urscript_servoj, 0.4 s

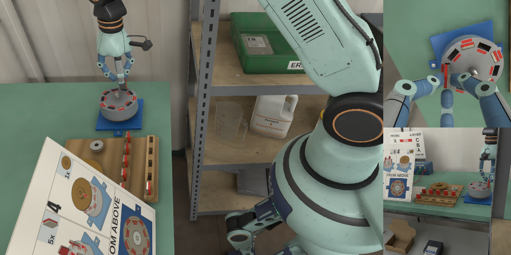R joints 33 34 82 6 58 -80, 471 -304 100, 0 1 -100, 71 70 1, 11, tips 0 -11 147, 9 6 148, -17 9 146. Torso joints 269. Base. Camera 336 367 584, -8 -69 -72, -100 8 4
servoj([0.5695, 0.5864, 1.4313, 0.1027, 1.0072, -1.4007])
rq_move(235)
set_thumb([0.000, -0.011, 0.147])
set_index([0.009, 0.006, 0.148])
set_middle([-0.017, 0.009, 0.146])
set_torso([0.269])
set_base([0.000, 0.000, 0.0000])

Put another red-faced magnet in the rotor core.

servoj([0.5646, 0.5876, 1.4496, 0.0957, 0.9781, -1.3860])
rq_move(255)
set_thumb([0.000, -0.004, 0.144])
set_index([0.000, -0.005, 0.141])
set_base([0.000, 0.000, -0.0001])
